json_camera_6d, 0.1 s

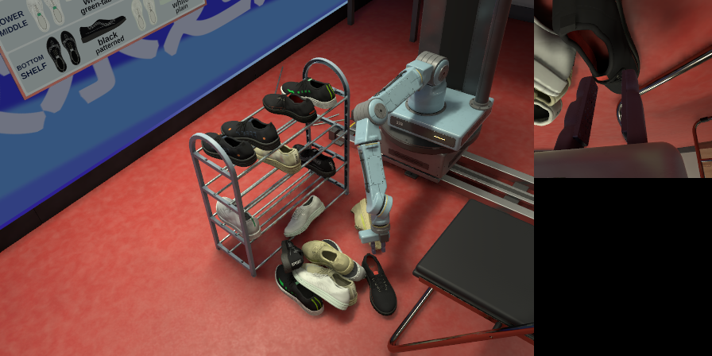R 424 263 1824, 15 87 46, 98 -19 5, 25. Base. Camera 1593, -10 -73 -67
{"arm": {"position": [0.424, 0.263, 1.824], "rotation": [-0.129, -0.447, 0.885, 0.980, -0.193, 0.045], "gripper": 0.025}, "base": [0.000, 0.000, 0.000]}

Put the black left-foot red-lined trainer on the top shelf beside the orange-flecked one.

{"arm": {"position": [0.424, 0.263, 1.824], "rotation": [-0.130, -0.443, 0.887, 0.981, -0.188, 0.050], "gripper": 0.025}, "base": [0.000, 0.000, 0.000]}
